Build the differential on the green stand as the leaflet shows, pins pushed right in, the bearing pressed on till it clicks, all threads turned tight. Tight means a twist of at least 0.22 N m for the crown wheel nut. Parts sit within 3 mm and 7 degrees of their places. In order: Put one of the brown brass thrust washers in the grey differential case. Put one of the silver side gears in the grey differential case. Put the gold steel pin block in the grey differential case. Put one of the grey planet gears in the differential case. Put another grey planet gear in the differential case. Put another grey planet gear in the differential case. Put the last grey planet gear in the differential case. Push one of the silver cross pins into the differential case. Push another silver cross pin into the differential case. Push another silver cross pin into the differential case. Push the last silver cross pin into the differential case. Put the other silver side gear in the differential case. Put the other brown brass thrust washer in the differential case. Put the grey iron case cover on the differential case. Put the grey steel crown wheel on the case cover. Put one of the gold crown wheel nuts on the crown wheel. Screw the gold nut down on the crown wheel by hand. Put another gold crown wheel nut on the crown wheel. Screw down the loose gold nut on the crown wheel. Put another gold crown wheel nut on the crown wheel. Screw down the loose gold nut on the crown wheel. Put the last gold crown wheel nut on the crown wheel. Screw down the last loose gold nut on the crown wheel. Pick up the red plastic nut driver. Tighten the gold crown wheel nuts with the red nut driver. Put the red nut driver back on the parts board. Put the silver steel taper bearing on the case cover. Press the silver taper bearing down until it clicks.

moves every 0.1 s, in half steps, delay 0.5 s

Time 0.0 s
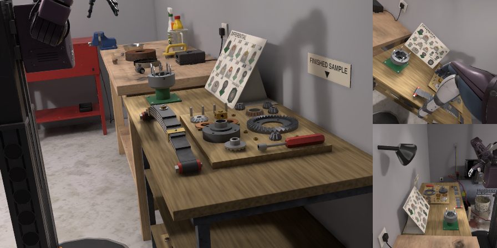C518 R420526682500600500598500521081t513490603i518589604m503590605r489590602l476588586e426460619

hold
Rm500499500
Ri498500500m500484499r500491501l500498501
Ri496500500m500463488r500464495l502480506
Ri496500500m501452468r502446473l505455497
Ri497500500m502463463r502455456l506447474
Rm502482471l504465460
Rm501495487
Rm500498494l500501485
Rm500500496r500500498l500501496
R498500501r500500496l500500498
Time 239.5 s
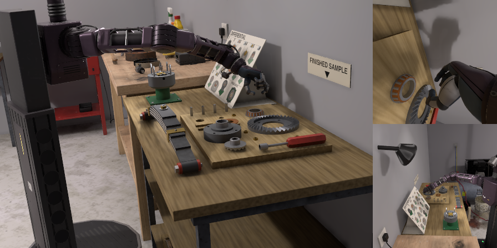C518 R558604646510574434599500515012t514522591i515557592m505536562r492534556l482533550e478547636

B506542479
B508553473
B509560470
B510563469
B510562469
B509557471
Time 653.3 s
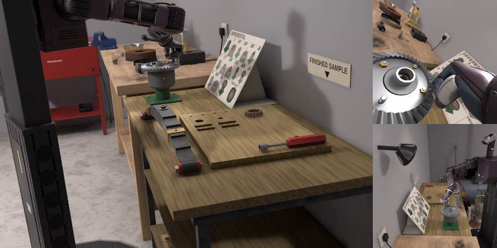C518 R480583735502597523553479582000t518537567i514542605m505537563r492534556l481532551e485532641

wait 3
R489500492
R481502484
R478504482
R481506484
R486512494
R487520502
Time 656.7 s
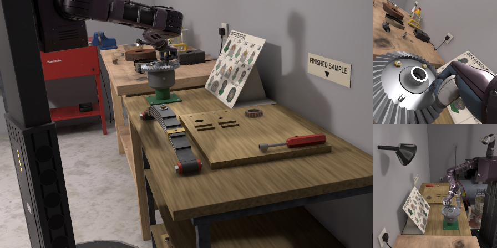C518 R474587737502597523553479582000t518536568i515537603m505537563r492534556l481532551e483535644

R478490468i500501500
R478506477i500498499
R486520494
R487518511i500498500
R486508518i500500501
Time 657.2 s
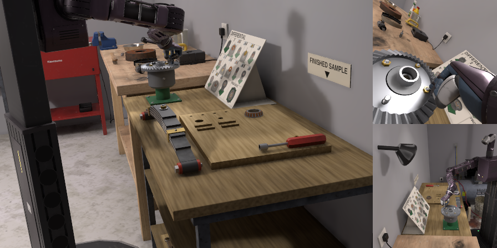C518 R479585735502597523553479582000t518537567i514542605m505537563r492534556l481532551e485532641

R489500523i500503501
R496498524i499503501
R508500521i500502501
R518500514
R524500504
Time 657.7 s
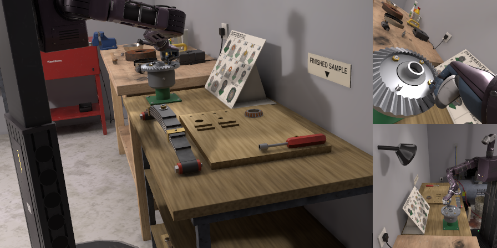C518 R475587732502597523553479582000t518537567i515538604m505537563r492534556l481532551e484535641

R526498494i499505502
R523492489i499506502
R513488485i498506502
R491486477e513484485
R478490468i500501500e512494479
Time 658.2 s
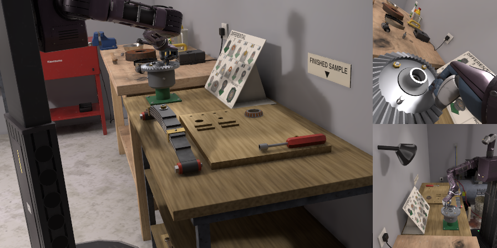C518 R475587737502597523553479582000t518536568i516535603m505537563r492534556l481532551e483535644

R478506477e505506487
R486518494i500498499
R487516511i500498500
R486508518i500499500
R489502523i500503501
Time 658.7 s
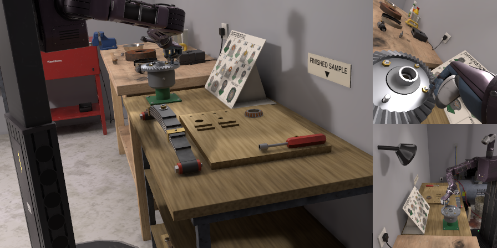C518 R478584733502597523553479582000t518537567i514543605m505537563r492534556l481532551e486532640

R494500525i500502501
R508498521i499505502
R518500514
R524500504
R527498491
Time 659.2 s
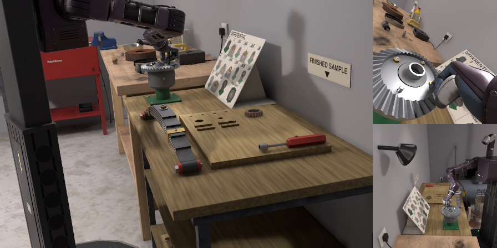C518 R474587733502597523553479582000t518537567i515537603m505537563r492534556l481532551e484535642

R525490488i499506502
R514486489i499503501
R505480493i500501500
R504484494i500501500
R505490496i499500500
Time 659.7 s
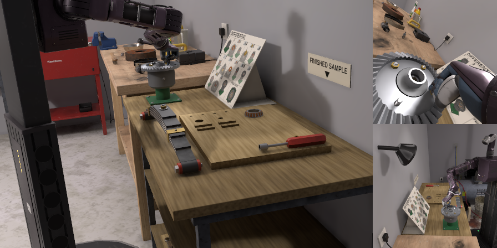C518 R476587737502597524553479582000t518537567i515537604m505537563r492534556l481532551e483534643

Ri500498500
hold
hold
hold
hold
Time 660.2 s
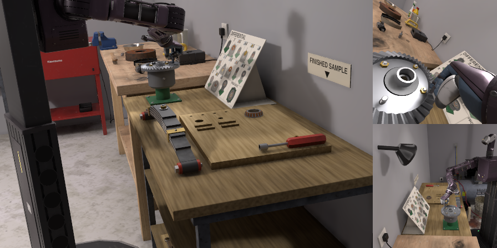C518 R480583735502597523553479582000t518537567i514542605m505537563r492534556l481532551e485532641

hold
Rt500501502i500503501
Rt499499515i498514503
Rt497484532i498532503
Rt496464534i499542499l501500500
Rt496455522i500536496
Rt498468508
Rt499477499
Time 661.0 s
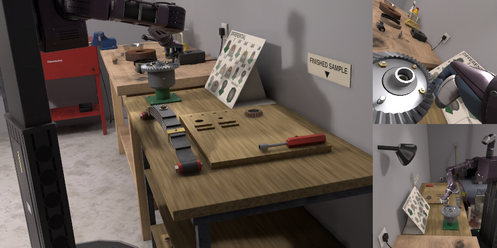C518 R480583735502597523553479582000t518537571i514544606m505537563r492534556l481532551e485532641

Rt499482495
Rt499480494
Rt500479493
hold
R502500495500502500500t501508502i500491500
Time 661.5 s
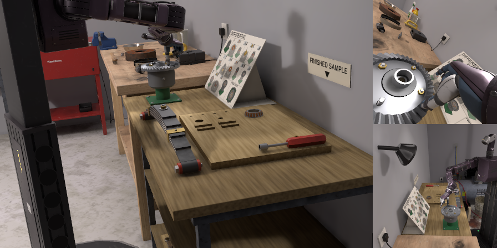C518 R480582735502597523553479582048t513502606i513588604m505537563r492534556l482532551e485531641

R514498482498504501500t501520501i500483491
R530498461498508501500t500520500i500483488e518488467
R547496442496512502500t499515496i500488488
R558496428496514502500t499506496i501490494
R567494419495514503500t502500493i501489499
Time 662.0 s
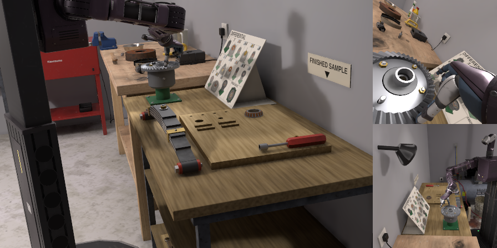C518 R480583734502597523553479582068t513481599i513587604m505537563r492534556l482532551e485532641

R568496416494516501500t503497491i501495500e522480425
R570496415494516501500t499501489i500495500
R570496415495518503500t500509492i500497500
R568496416495518503500t500511495
R569496418495516503500t501510497e506478433
